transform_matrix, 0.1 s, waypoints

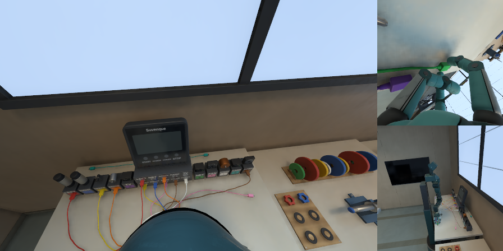R 31 -253 9, -1 -65 -76, -1 -76 65, 37, tips 0 30 107, 22 13 152, -22 13 152. Base. Head -8 45. Camera 110 -12 805, 70 -10 -71, -14 -99 0
matrix: 1.000 -0.014 -0.012 0.031 -0.019 -0.757 -0.654 -0.253 0.000 0.654 -0.757 0.009; gripper: 0.037; thumb: 0.000 0.030 0.107; index: 0.022 0.013 0.152; middle: -0.022 0.013 0.152
base: 0.000 0.000 0.000
head: -0.145 0.790

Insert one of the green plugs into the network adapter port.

matrix: 0.999 -0.026 -0.018 0.032 -0.032 -0.752 -0.658 -0.252 0.003 0.658 -0.753 0.009; gripper: 0.028; thumb: 0.000 0.029 0.106; index: 0.013 0.008 0.152; middle: -0.013 0.008 0.152
